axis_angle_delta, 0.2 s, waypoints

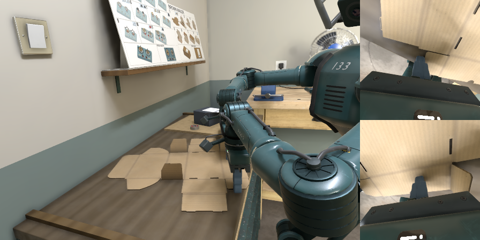R 401 -53 815, -1 9 -100, 15 -98 -9, 0. L 373 148 812, 0 1 -100, 14 -99 -1, 0. Base. Camera 374 728 1165, 24 -94 -26, -97 -23 -7

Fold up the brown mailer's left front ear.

right position: 0.0 0.0 -1.1; rotation: 0.64 0.76 0.16 0.5; gripper: 0.1
left position: 0.2 -0.8 0.0; rotation: -1.00 0.08 -0.02 1.0
base: 0.0 0.0 0.0
